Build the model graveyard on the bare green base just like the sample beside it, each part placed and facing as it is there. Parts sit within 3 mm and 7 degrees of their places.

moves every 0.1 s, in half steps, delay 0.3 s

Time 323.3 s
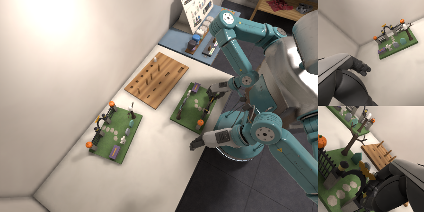C562 R573703369497600498404497529008t515533625i522556626m504556626e573631424 L543654291500600500600500508096t515512623i521394624m504394625e618627244

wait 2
Rt501506499i499496499m500498499
Rt500499500i500499500m500499500
R500500500i500501500m500501500
Rt500499500i500502500m500502500
Rt500499500i500503500m500503500
Rt500497500i500503500m500503500
Rt500493499i500509499m500510499
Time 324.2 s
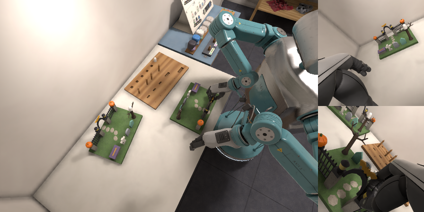C562 R573704369497600498404497529011t515532625i522558626m504557626e573631424 L543654291500600500600500508096t515512623i521394624m504394625e618627244

Rt500489499i500513499m500514499
Rt500486500i499516500m500516500
Rt500491500
Ri499505500
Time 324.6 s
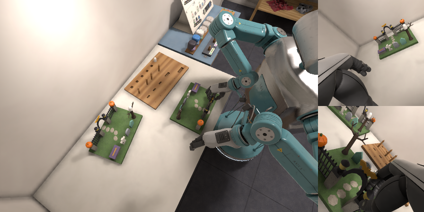C562 R573704369497600498404497529027t515525624i522567625m504567625e573631424 L543653291500600500600500508096t515512623i521394624m504394625e618627244

hold
hold
hold
hold
hold
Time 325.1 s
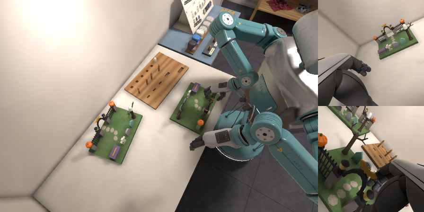C562 R573704369497600498404497529046t515516624i521577625m504577625e573631424 L543654291500600500600500508096t515512623i521394624m504394625e618627244

R500498500
hold
R500496500
R500496500
R500486500
R500472500
R493460509
